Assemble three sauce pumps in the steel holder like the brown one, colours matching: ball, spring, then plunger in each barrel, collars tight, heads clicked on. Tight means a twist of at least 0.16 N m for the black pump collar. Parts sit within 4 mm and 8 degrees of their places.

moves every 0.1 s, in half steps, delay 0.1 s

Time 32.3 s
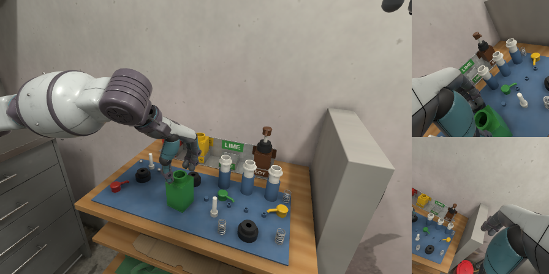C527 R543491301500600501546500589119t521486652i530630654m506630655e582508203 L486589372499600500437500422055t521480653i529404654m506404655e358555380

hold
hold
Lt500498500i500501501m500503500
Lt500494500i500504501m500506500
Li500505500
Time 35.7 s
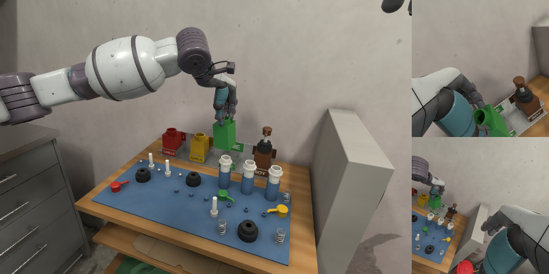C527 R543491301500600500546500589119t521486652i530630654m506630655e582508204 L520568418511599505451510413032t521469653i530418655m506416655e386543382

L524568535502498496500e516532492
L514554522
L505530509
hold
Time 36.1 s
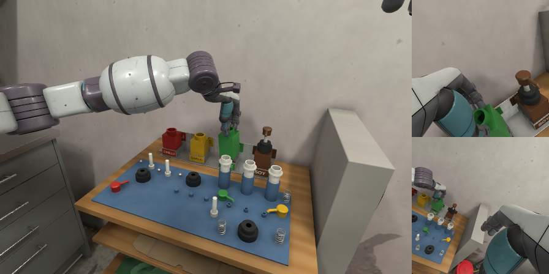C527 R543491301500600501546500589119t521486652i530630654m506630655e582508204 L525581425512599505452511413032t521469653i530418655m506416655e391548380

hold
hold
Lm500508497
hold
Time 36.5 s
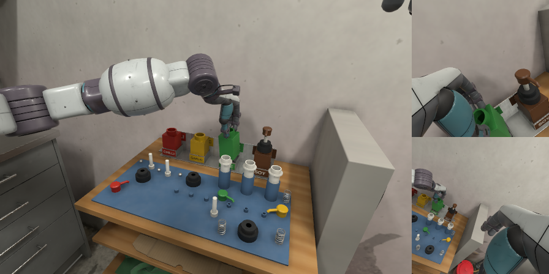C527 R543491301500600501546500589119t521486652i530630654m506630655e582508204 L524581424513599506452511413032t521469653i530418655m506416655e391549380

L502502499500494500500
L502502499501484497500
L501504497501476497500
L501504497502474499500
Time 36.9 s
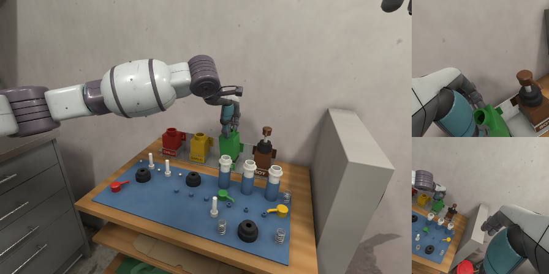C527 R543491301500600501546500589119t521486652i530630654m506630655e582508204 L525581424514599507459512410032t521469653i530418655m506416655e392550380

L502504499502478499500
L502506499
L500508500
L498506501
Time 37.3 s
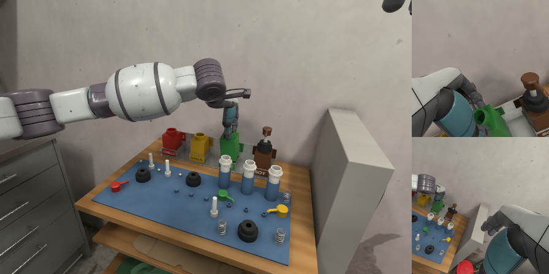C527 R543491301500600501546500589119t521486652i530630654m506630655e582508204 L525583424513599509470513405032t521469653i530418655m506416654e395551379

L496504500
L493502497
L492500495
hold
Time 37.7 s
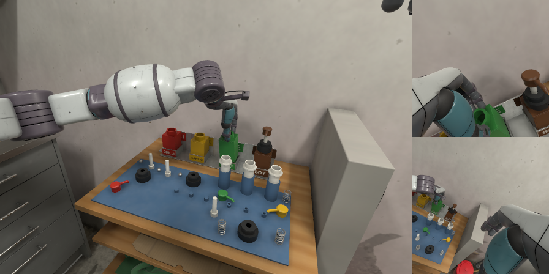C527 R543491301500600501546500589119t521486652i530630654m506630655e582508204 L524584424513599509470513405032t521469653i530418655m506416655e394552379

hold
hold
L500504500
L500506500
L503512501498500504500e509494499
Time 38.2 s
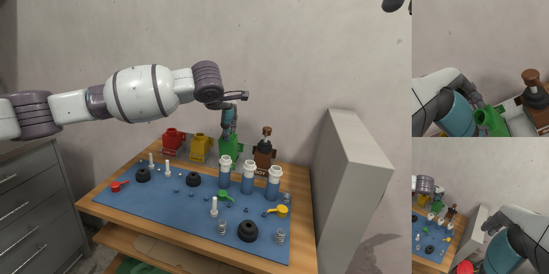C527 R543491301500600501546500589119t521486652i530630654m506630655e582508204 L524584424513599510470513405032t521469653i530418655m506416655e394552379

L507514503497500507500
L507510503
L503506501
hold
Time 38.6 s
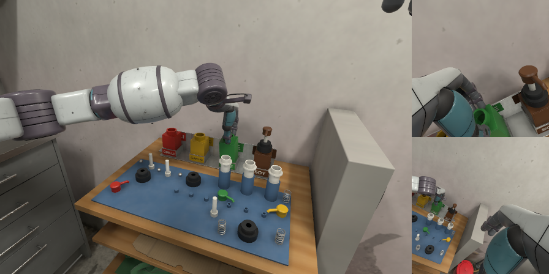C527 R543491301500600501546500589119t521486652i530630654m506630655e582508203 L525586424511599508470511405032t521469653i530418655m506416655e396552378

hold
hold
hold
L507508503497500507500
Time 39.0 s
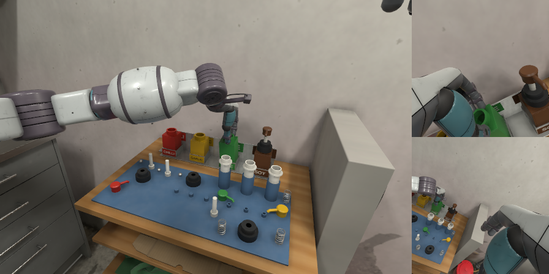C527 R543491301500600501546500589119t521486652i530630654m506630655e582508203 L525586424511599508470511405032t521469653i530418655m506416655e396552378

L513518506494498513500
L516522507494498513500
L512520504495500510500
L507514503497500507500
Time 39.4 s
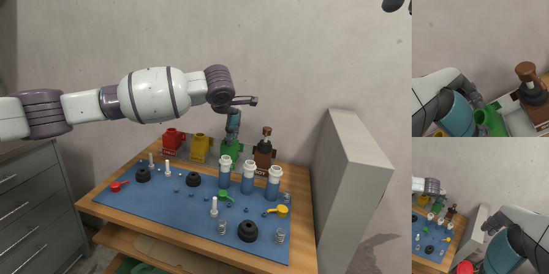C527 R543491301500600501546500589119t521486652i530630654m506630655e582508203 L527590425504600505470506405032t521469653i530418655m506416655e402551377

L504510502499500505500
hold
hold
hold
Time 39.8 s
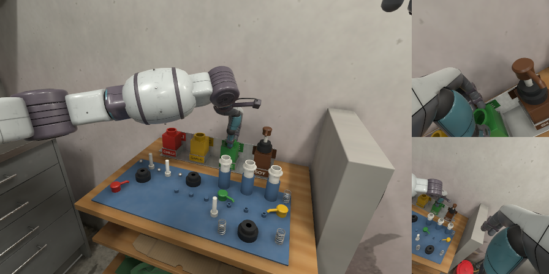C527 R543491301500600501546500589119t521486652i530630654m506630655e582508203 L527592426500600504470504405032t521469653i530418655m506416655e405550376

Lt502485497i499509498m500505498
Lt501495499i500503499m500502499
Lt500501500i500499500m500499500
hold
Lt500501500i500499500m500499500
Lt500501500i500499500m500499500
Lt500503500i500497500m500497500
Lt500505500i500493500m500495500
hold
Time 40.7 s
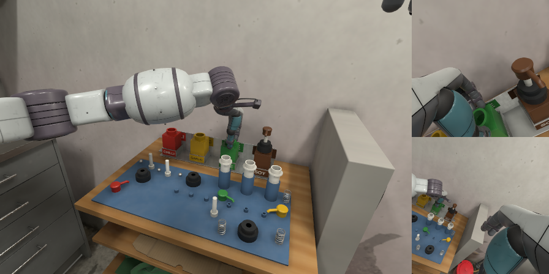C527 R543491301500600501546500589119t521486652i530630654m506630655e582508203 L527592425500600504470504405038t521472653i530414655m506413655e405550376

Lt501502500i500496500m500496500
Li499499500
hold
Lt500499500m500501500
hold
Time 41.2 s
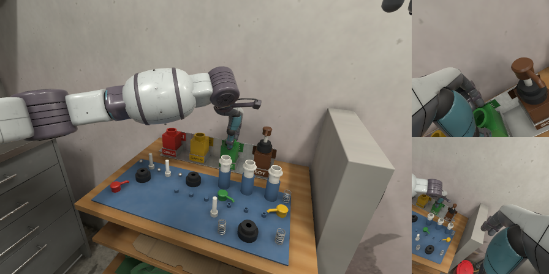C527 R543491301500600501546500589119t521486652i530630654m506630655e582508203 L527592425500600504470504405046t521475653i529409655m506409655e405550376

hold
L502478499
L504452495500504500500
L514430477499514498500e500464507
L523428458500524500500e500464507
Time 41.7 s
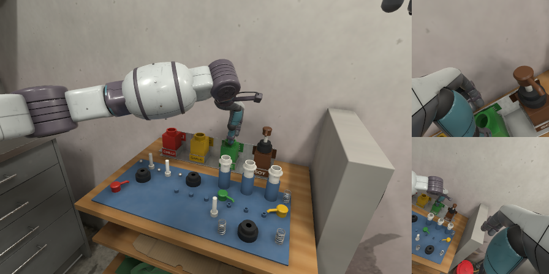C527 R543491301500600501546500589119t521486652i530630654m506630655e582508203 L528585425501600504468504405045t521474653i529409655m506409655e405548377

L532432445500532500500e505470504
L537444438500534500500e505478501
L539454437500536500500e507482500
L539464434500536500500e511488498
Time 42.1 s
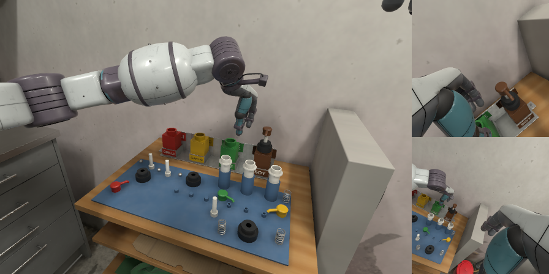C527 R543491301500600501546500589119t521486652i530630654m506630655e582508204 L535572413501600504447504415045t521474653i529409655m506409655e406542378

L540474431499536498500e514494496
L542482427499534498500e517498494
L545502424499534498500e521508492
L548518421499532498500
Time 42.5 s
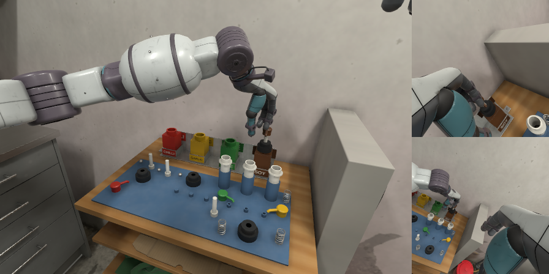C527 R543491301500600501546500589119t521486652i530630654m506630655e582508204 L543567398503600504427504431045t521474653i529409655m506409655e409540377

L546540425497526499500
L539558434498520501500
L530564449500512500500
L520554467
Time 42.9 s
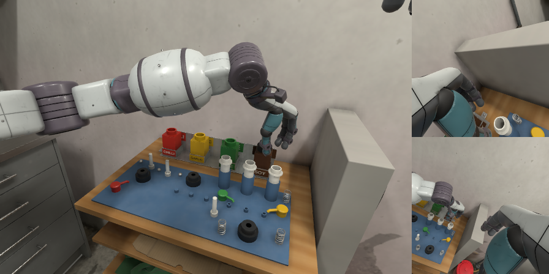C527 R543491301500600501546500589119t521486652i530630654m506630655e582508204 L552576383503600503416504445045t521474653i529409655m506409655e414545374

L508534483
L503512493
hold
hold
L499518498t500498500i500502500m500502500e496504500
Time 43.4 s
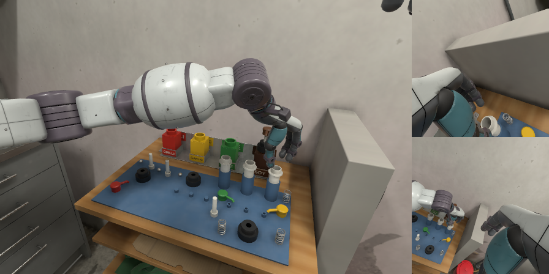C527 R543491301500600501546500589119t521486652i530630654m506630655e582508204 L554582380503600503416504446045t521474653i529409655m506409655e416550372

L498534497t500497500m500501500e493512500
L498538497t500492499i500506499m500503499e495518499
L500530500t500498500i500501500m500501500e496516498
L500516500t500502500
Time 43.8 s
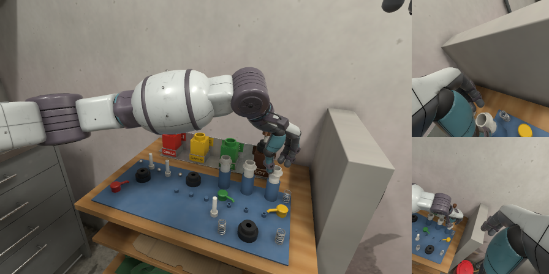C527 R543491301500600501546500589119t521486652i530630654m506630655e582508203 L554588379503600503416504446040t522471653i529412654m506411654e415552372

hold
L500500500
Lt500501500
Lt500499500i500502500m500502500
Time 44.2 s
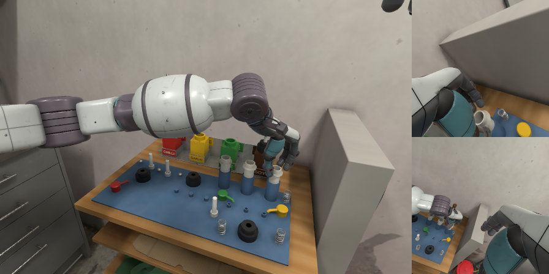C527 R543491301500600501546500589119t521486652i530630654m506630655e582508203 L554590379503600503416504446041t521473653i529412655m506411654e415553372

Lt500495500i500505500m500505500
Lm500505500
Lt500496500i500505500m500505500
Lt500496500i500505500m500505500
Li500505500m500505500
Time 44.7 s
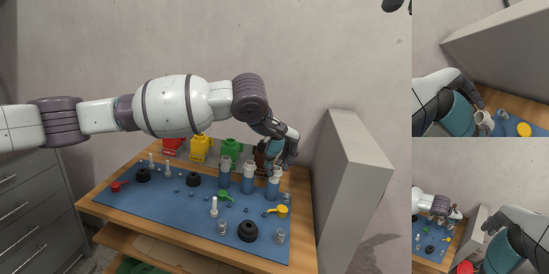C527 R543491301500600501546500589119t521486652i530630654m506630655e582508203 L554590379503600503416504446031t522468653i529417655m506417654e415553372

Lt500496500i500505500m500505500
Lt500496500i500505500m500501500
Lt499500500i500505500
Lt500497499i500502499m500502499
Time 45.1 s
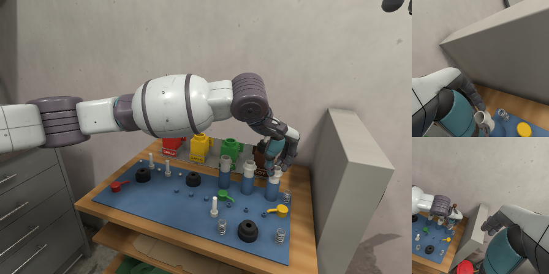C527 R543491301500600501546500589119t521486652i530630654m506630655e582508203 L554590379503600503416504446024t522466653i529422655m506421655e415553372

Lt501491498i500505498m500504499
Li500503498
Lt501490498i500504499m500504499
Li500505499
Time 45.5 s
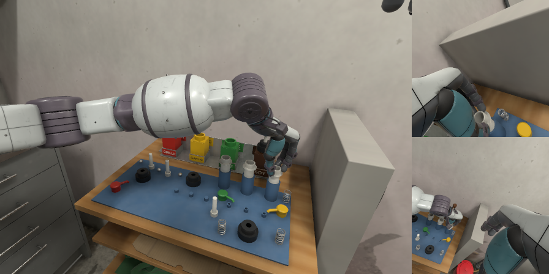C527 R543491301500600501546500589119t521486652i530630654m506630655e582508203 L554590379503600503416504446023t521465653i530424654m505421655e415553372

Lt501490498i500506499m501506498
hold
hold
L500478500
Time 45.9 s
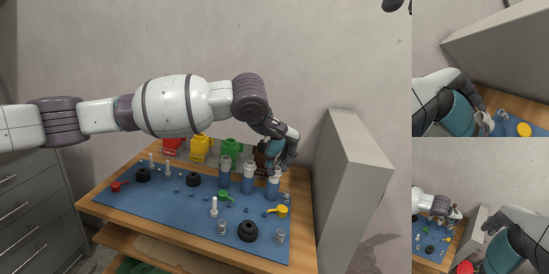C527 R543491301500600501546500589119t521486652i530630654m506630655e582508203 L554590379503600503416504446022t521465653i530424655m506421655e415553372

L500452500
L502420499
L498408504e507448507
L484410528e491448512
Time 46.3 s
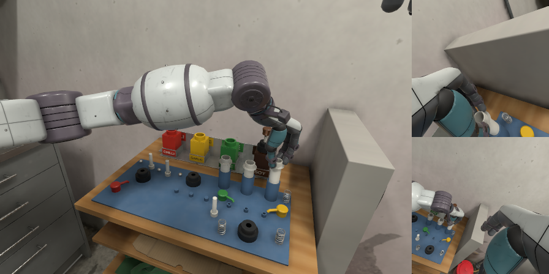C527 R543491301500600501546500589119t521486652i530630654m506630655e582508203 L554581379503600503416504446022t521465653i530424655m506421655e416549373

L466426556498502501500e471458518
L454444578e460472520
L447458586e455480518
L446468589e454484516
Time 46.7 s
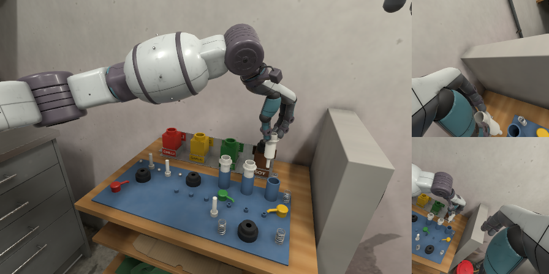C527 R543491301500600501546500589119t521486652i530630654m506630655e582509203 L548565389503600502415504447022t521465653i530424655m506421655e412540376

L446472589500502500500e456486515
L446482589t502489497i500506498m500507497e456492513
L446486589t502488497i500507498e460494511
L448494588t502486497m500508497e463496509
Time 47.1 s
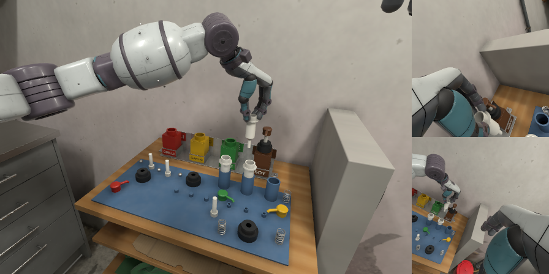C527 R543491301500600501546500589119t521486652i530630654m506630655e582509204 L537559407503600502415504448022t521465653i530424655m506421655e403537379

L454504578e471504506
L466514556502500499500e477508505
L482522532i499508497e483510503
L492520514
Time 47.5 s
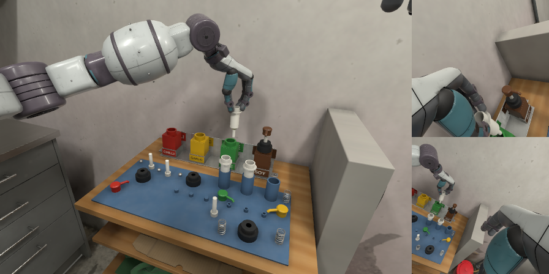C527 R543491301500600501546500589119t521486652i530630654m506630655e582508203 L528559424504600502415504448021t522464653i530424655m505421655e397537380

L498508504t501491498i499505498m501506497
hold
hold
L501502497502500503500
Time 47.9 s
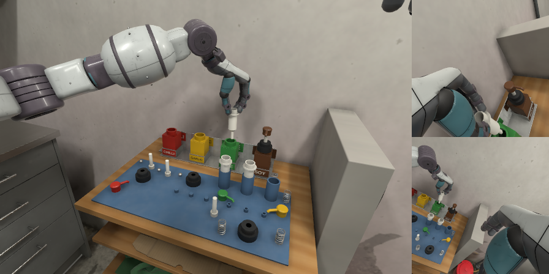C527 R543491301500600501546500589119t521486652i530630654m506630655e582509204 L527562425504600503415504448022t522464653i530424654m506421655e395538381

L501506497505500504500
L503518498505500504500
L502534499
L500546500
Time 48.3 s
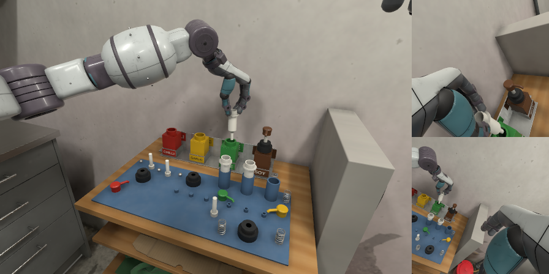C527 R543491301500600501546500589119t521486652i530630654m506630655e582509204 L527563425501600505415504448022t522464653i529424654m506421655e396538381

L498552501
L498554501
L500556500
L500554500e493522497
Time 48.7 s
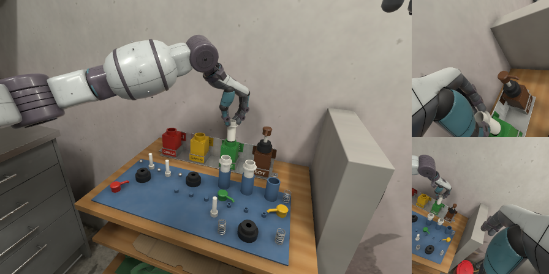C527 R543491301500600501546500589119t521486652i530630654m506630655e582509204 L527574425501600505415503448022t522464653i529424654m506421655e395544380

L500556500
L500546500
L499540498
L500520500
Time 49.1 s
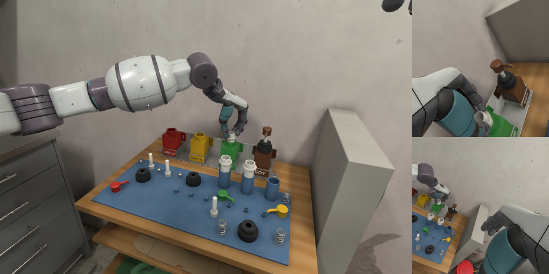C527 R543491301500600501546500589119t521486652i530630654m506630655e582508203 L527585425501600505415503448022t522464653i529424654m506421655e394549379

hold
hold
hold
Lt500495499i500502500m500503499
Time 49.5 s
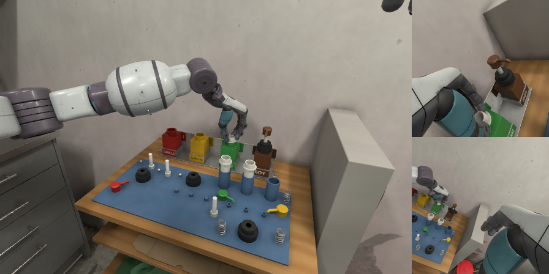C527 R543491301500600501546500589119t521486652i530630654m506630655e582508204 L527587425501600505415504448022t522464653i529424654m506421655e394551379

Lt500499500i500500501m500501500
Lt500501500i500499500m500499500
hold
Lt500501500i500499499m500498500
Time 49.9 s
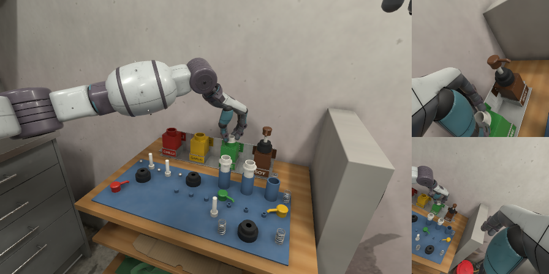C527 R543491301500600501546500589119t521486652i530630654m506630655e582508204 L527587425501600505415504448024t522466654i530423655m506420655e394551379

Lt500501500i500499500m500498500
Lt500505500i500495500m500495500
Li500493500m500495500
Lt500503500
